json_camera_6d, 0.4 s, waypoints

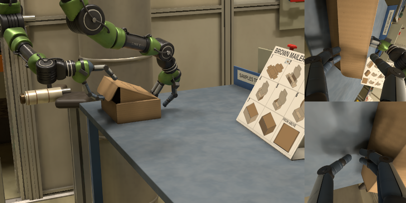R 37 5 2019, -27 88 39, -88 -5 -48, 18, tips 0 -17 145, 12 18 147, -12 17 146. L -172 -54 1923, 77 51 39, 56 -83 -1, 71, tips 0 45 146, 12 -43 146, -12 -43 146. Base. Camera 536, -4 -97 -25
{"right": {"position": [0.037, 0.005, 2.019], "rotation": [0.399, 0.474, -0.785, -0.877, -0.054, -0.478], "gripper": 0.018, "thumb": [0.000, -0.017, 0.145], "index": [0.012, 0.018, 0.147], "middle": [-0.012, 0.017, 0.146]}, "left": {"position": [-0.172, -0.054, 1.923], "rotation": [-0.317, -0.226, 0.921, 0.558, -0.830, -0.011], "gripper": 0.071, "thumb": [0.000, 0.045, 0.146], "index": [0.012, -0.043, 0.146], "middle": [-0.012, -0.043, 0.146]}, "base": [0.000, 0.000, 0.000]}

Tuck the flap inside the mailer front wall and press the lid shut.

{"right": {"position": [0.035, 0.006, 2.019], "rotation": [0.399, 0.473, -0.786, -0.878, -0.052, -0.477], "gripper": 0.018, "thumb": [0.000, -0.018, 0.145], "index": [0.012, 0.017, 0.147], "middle": [-0.012, 0.019, 0.147]}, "left": {"position": [-0.165, -0.058, 1.924], "rotation": [-0.318, -0.225, 0.921, 0.562, -0.827, -0.009], "gripper": 0.070, "thumb": [0.000, 0.046, 0.146], "index": [0.012, -0.041, 0.147], "middle": [-0.012, -0.041, 0.147]}, "base": [0.000, 0.000, 0.000]}
